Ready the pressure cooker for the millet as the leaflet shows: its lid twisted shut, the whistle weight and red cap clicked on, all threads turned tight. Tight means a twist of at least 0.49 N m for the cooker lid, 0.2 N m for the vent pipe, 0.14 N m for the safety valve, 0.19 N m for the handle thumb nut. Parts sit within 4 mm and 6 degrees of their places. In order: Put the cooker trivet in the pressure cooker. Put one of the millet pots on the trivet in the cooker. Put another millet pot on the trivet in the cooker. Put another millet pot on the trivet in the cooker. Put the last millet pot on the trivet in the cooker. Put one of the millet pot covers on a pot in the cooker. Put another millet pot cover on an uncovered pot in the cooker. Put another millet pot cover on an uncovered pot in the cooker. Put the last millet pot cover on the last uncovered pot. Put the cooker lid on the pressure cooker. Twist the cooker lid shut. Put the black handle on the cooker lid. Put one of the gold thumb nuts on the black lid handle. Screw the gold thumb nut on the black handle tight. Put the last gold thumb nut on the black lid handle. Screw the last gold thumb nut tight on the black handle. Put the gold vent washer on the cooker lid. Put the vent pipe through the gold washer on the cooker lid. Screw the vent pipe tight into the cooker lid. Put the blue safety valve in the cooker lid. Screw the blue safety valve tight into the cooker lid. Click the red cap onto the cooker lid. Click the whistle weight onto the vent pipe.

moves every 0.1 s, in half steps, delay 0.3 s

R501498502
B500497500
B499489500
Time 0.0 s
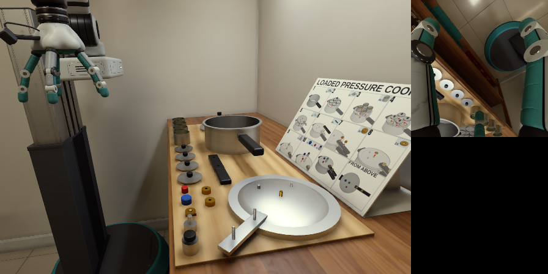C517 R418514391500600500482500598158t500410647i585472647m553573647r447573647l415472647e393383462

R500500500 B498479500
B497468500
B496459500
B496452500
B495448500
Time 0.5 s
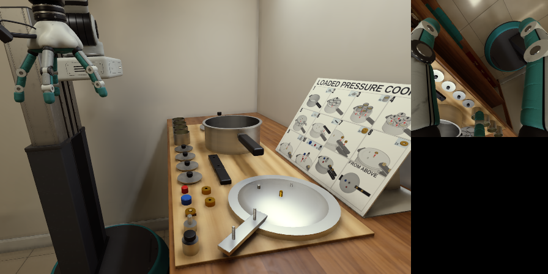C517 R419513384500600500482500598158t500410647i585472647m553573647r447573647l415472647e393383454

B495445500
B495445500
B496447500
B496452500
B496458500
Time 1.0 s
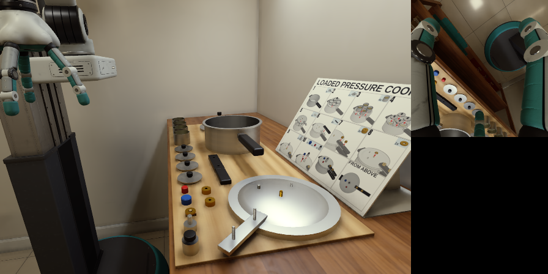C517 R421514355500600500482500598158t500410647i585472647m553573647r447573647l415472647e396383427

B497467500
B498476500
B499487500
hold
hold
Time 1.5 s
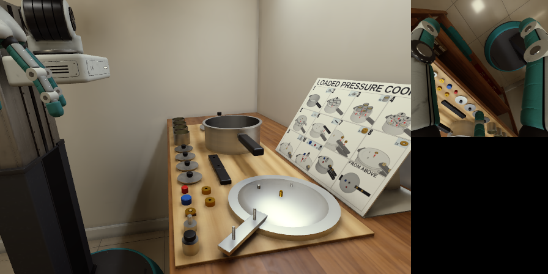C517 R423514335500600500482500598158t500410647i585472647m553573647r447573647l415472647e398382407

hold
hold
hold
hold
hold
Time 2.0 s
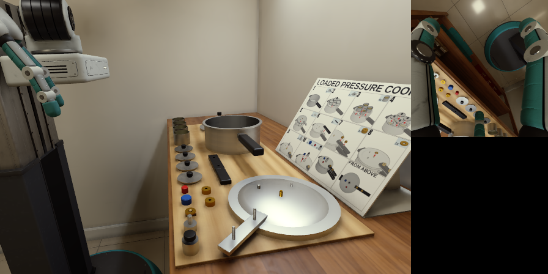C517 R423513334500600500482500598158t500410647i585472647m553573647r447573647l415472647e398383405

hold
R510502526t500501500i499500500m499499500r501499500l501500500
R523508553500498500500t500505500i495502500m497496500r503496500l505502500
R535512583500496500500t500508500i492503500m495494500r505494500l508503500
R543514604500496500500t500510500i490503500m494492500r506492500l509503500
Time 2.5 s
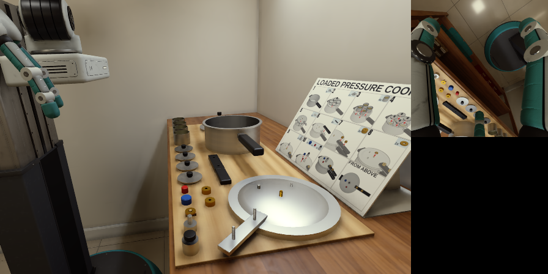C517 R424514336500600500482500598158t500410647i585472647m553572647r447572647l415472647e398382406

R549516616500496500500t500510500i490503500m494492500r506492500l510503500
R551518620500496500500t500508500i490503500m494491500r506491500l510503500
R551520620500496500500t500506500i490503500m494491500r506491500l510503500
R551518620502496499500t500505500i490503500m494491500r506491500l510503500
R551518620502496499500t500506500i490503500m494491500r506491500l510503500
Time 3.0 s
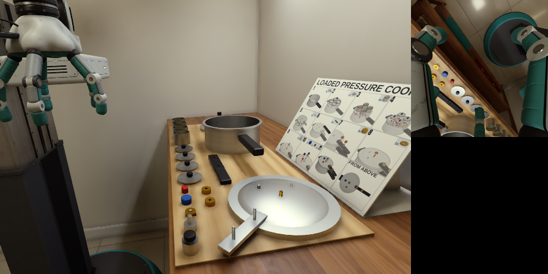C517 R436518362499600499479500598135t500424647i572477647m544561647r456561647l428477647e400378418

R551518620501496497500t500507500i490504500m494491500r506491500l510503500
R551520620501494497500t500508500i490504500m493491500r507491500l510504500
R552520617t500508500i489504500m493491500r507491500l511504500
R552520617502496499500t500508500i489503500m493491500r507491500l511504500
R553518619504496498500t500509500i489503500m493491500r507491500l511503500
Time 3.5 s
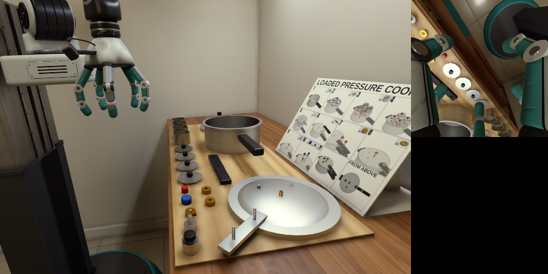C517 R449523394500600499474501597108t500434647i557482647m535548647r465548647l443481647e402377428

R553518619504496498500t500508500i489503500m493490500r507490500l511503500
R553518619502496499500t500509500i488504500m493490500r507490500l511504500
R553518619502494499500t500510500i488504500m493490500r507490500l512504500
R551520620t500511500i488504500m493490500r507490500l512504500
R553520619504496498500t500511500i494502500m496495500r504495500l506502500
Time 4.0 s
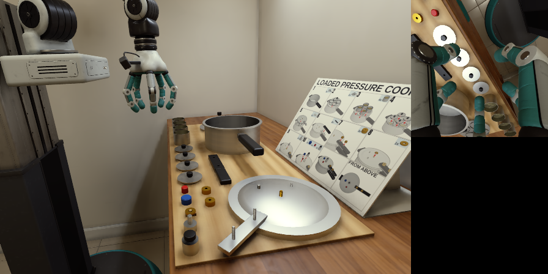C517 R463528426500600499471501596077t500446647i541486647m525535647r475535647l458486647e411379435

R553518619504496498500t500511499i494502499m496495499r504495499l506502499
R553518619503496501500t500511499
R553518619503496501500t500503499
R553518619502496499500t500510496i484505493m490486493r510486493l516505493
R552518617502494499500t500500501i499500500m500499500r500499500l501500500
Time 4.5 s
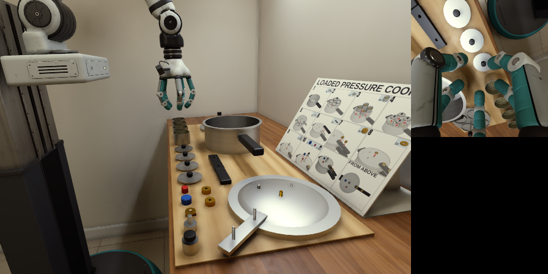C517 R478534461499600499467501594049t500465646i529490646m518525646r482525646l470490646e425384448

R552518617t500502501
R552518617502496499500t500500502i507498503
R552518617502496499500t500506498i494502498m496495498r504495498l506502498
R552518617502494499500t500518492i476508487m485480487r515480487l524508487
R551518615t500500501i501500500m500501500r500501500l500500501
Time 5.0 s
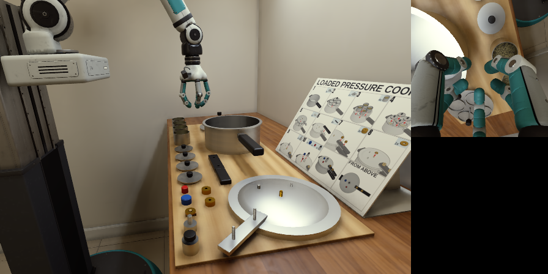C517 R490539490499600499463501593043t500467646i527491646m517523646r483523646l473491646e436394464

R551518615504496498500t500496503i509497504m505508504r495508504l491497504
R551518615504496498500i516495507m510513507r490513507l485495507
R549518616502496499500t500497501
R547516613502496499500
R544514605502496499500
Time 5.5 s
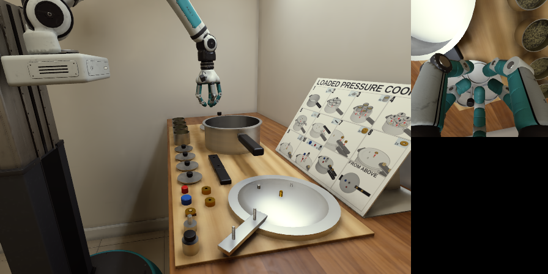C517 R504544521500600499459500591039t500471647i525492646m516522646r484522646l474492646e444410480

R534510581502496499500
R524508555
R513502527
R504498509
hold
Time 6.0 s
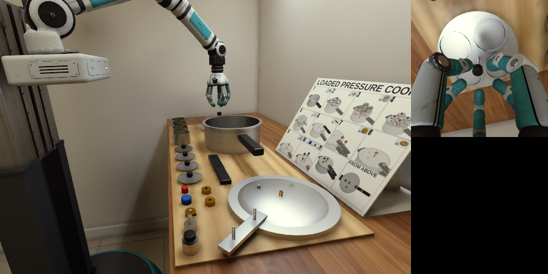C517 R515549546499600499456500590043t500470646i528491647m518524647r482524647l472491647e449429492

hold
hold
hold
R498498496
R497496495
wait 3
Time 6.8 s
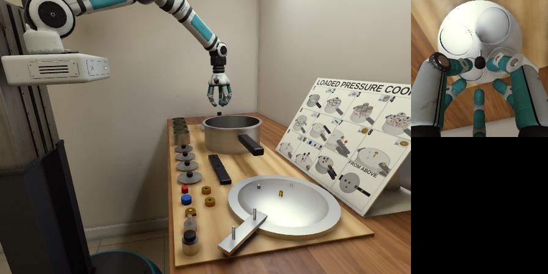C517 R515549548500600500456500590043t500470646i529491647m518524647r482524647l472491647e449430492

R497516495t500503500i497501500m498498500r502498500l503501500
R497534493t500505500i495502500m497496500r503496500l505502500
R497542495
R499538498t500505500i495502500m497496500r503496500l505502500
R498532496t500505500i495501500m497496500r503496500l505502500
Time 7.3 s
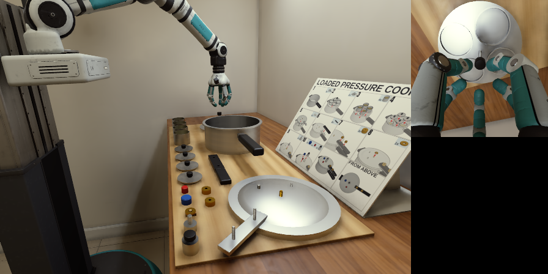C517 R515551547500600500456500590041t500472646i528491647m517523647r483523647l473491647e450432493

R498522496t500505500i495501500m497496500r503496500l505501500
R499510498t500505500i495502500m497496500r503496500l505502500
R499502498t500505500i495502500m497496500r503496500l505502500
Rt500505500i495502500m497496500r503496500l505502500
Rt500505500i499500500m497496500r503496500l506502500
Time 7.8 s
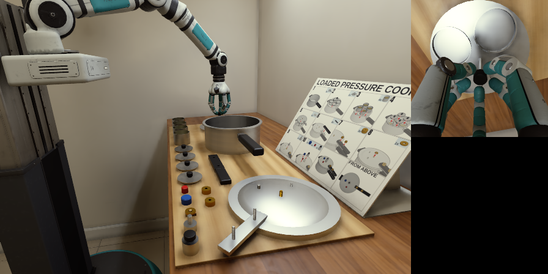C517 R515560547500600500456500590027t500479646i520493647m513517647r487517647l480494647e451438494

Rt500499500m500499500r504496500l506502500
Rt500504497i492502496m496494496r504495496l507502496
R496494497t500511493i482506490m490486490r509487490l516505490
R496472497t500516491i476508485m485481485r512483486l520507485
R499442498t500516491i476508485m485481485r512483486l521507485
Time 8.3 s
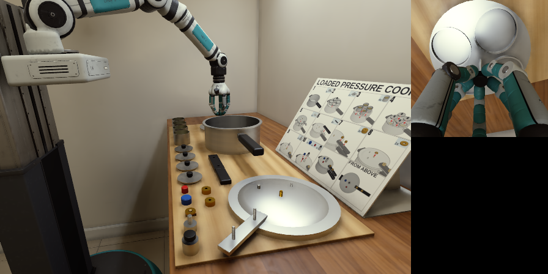C517 R515560547500600500456500590019t500483647i518494647m511515648r490514648l485495648e451438494

R499416494t500517490i474509483m485478483r514481485l524508483
R498402487t500518488i472509480m483476480r516479482l526508480
R501398479t500519488i471510479m483475479r516478481l527508479
R502406472
R503436465l526508480
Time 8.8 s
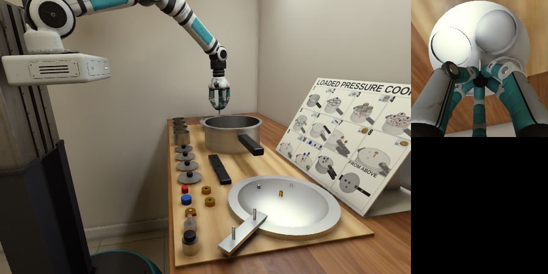C517 R515548546500600500456500590016t500485646i516495647m510514647r491512646l487496646e448427491

R503466461
R505486446
R507490430
R510492409
R512494395
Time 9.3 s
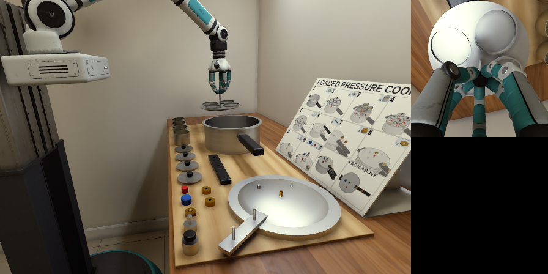C517 R516532538500600500456500590015t500485645i516495647m510514646r491512646l487496646e446416484

R513498387
R513498387
R513498387
R513498387
R513498387
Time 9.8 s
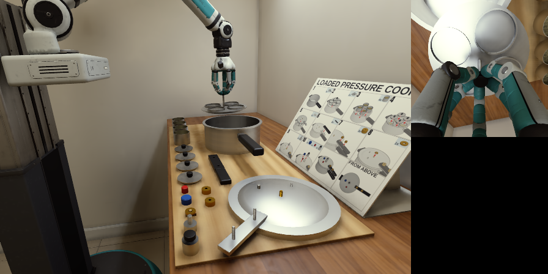C517 R520531513500600500456500590015t500485645i516495647m510514646r491512646l487496646e447408471

R511496393m484474479r517479482l526509480
R509498412
R506498435
R502496463
R501496484
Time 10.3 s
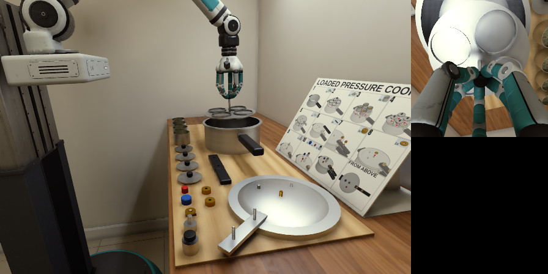C517 R523532484500600500456500590015t500485645i516495647m510514646r491512646l487496646e448404459

hold
hold
hold
R496504497
R496514495500498500500
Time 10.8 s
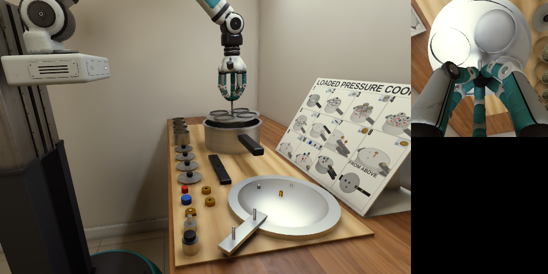C517 R524532477500600500456500590015t500485645i516495647m510514646r491512646l487496646e449403457

R496518495
R498516496
R498514496t501518489i470511478
R498514496
R496514497
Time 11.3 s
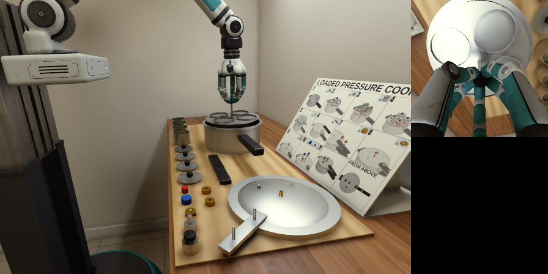C517 R524535477500600500455500590015t500485645i516495647m510514646r491512646l487496646e450405457

R497514499
hold
R499500498
R498496496
hold
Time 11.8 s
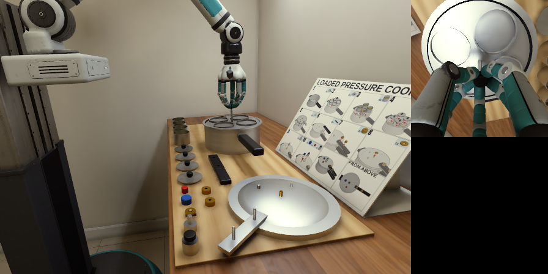C517 R524540477500600500455500590015t500485645i516495647m510514646r491512646l487496646e452407458

R498498496
R499516498t501518489m484473478r516479482
R499534498
R496548497
R498550496
R498546496t501518489l526508481
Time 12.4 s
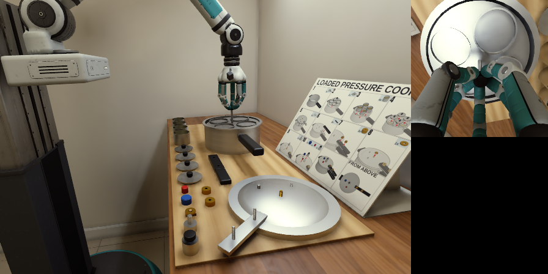C517 R524543477500600500455500590015t500485645i516495647m510514646r491512646l487496646e454410458

R499540498t501518489
R499530498t501518489
R499520498t501518489
R499512498t501518489
R499506498t501518489
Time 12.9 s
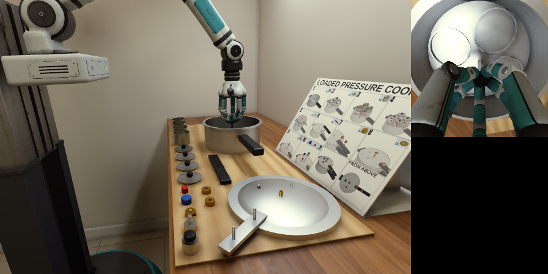C517 R524556477499600500455500590015t500485646i516495647m510514646r491512646l487496646e459417459

Rt501518489
R497498499t501518489
Rt502518489
Rt502518489
R498498496t501514492i477509484m487479484r512484487l520506486
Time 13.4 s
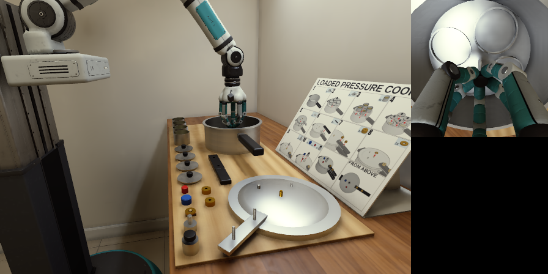C517 R524559477500600500455500590015t500485646i516495647m510514646r491512646l487496646e460419460

Rt500505498i492503496m495492496r504494497l507502497
Rt500499500i500500501m501500500r500501500l499500500
Ri501500500m501500500
Rt500499499m501500499r500501499l500500499
Ri500500499m500500499r500500499l500500499
Rt500498499i502499499m501502499r499502499l498499499
Rt500495500i504499499m503504500r497504500l493498500
Rt500494501i505499499m503504500r497504500
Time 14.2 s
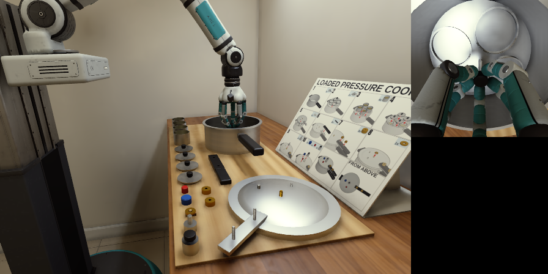C517 R524559477500600500455500590021t500482645i519494647m512516647r490514646l484495646e460419459

Rt500496501i503499500m501502500
R499494498r499502501l498499500
R499472498
R497446499i499500500
R490430498500498500500
R476432500500494500500
